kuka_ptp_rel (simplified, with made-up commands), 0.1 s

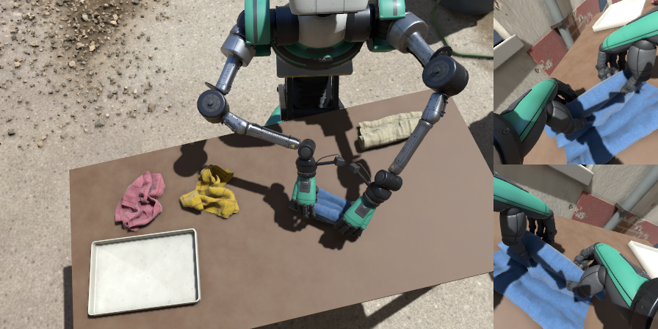R joints 79 32 -88 101 28 -72 97, 581 -35 852, 17 19 -97, 96 -26 12, 30, tips 16 23 125, 20 71 127, 4 66 126, -12 58 121, -28 59 109. L joints 116 23 -141 78 -16 13 147, 625 57 850, -4 -24 -97, -82 57 -11, 35, tips 16 -19 125, 20 -71 126, 4 -68 125, -13 -65 122, -28 -64 109. Torso joints 228. Base. Camera 1014 -165 2154, -42 -7 -91, 0 100 -7

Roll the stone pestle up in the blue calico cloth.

R: PTP_REL {A1 0.15, A2 -0.28, A3 -1.04, A4 0.50, A5 -2.33, A6 -1.02, A7 1.42}
R: GRIP(15.6)
L: PTP_REL {A1 -1.00, A2 1.78, A3 1.56, A4 1.38, A5 -0.82, A6 -2.19, A7 -1.88}
L: GRIP(20.2)
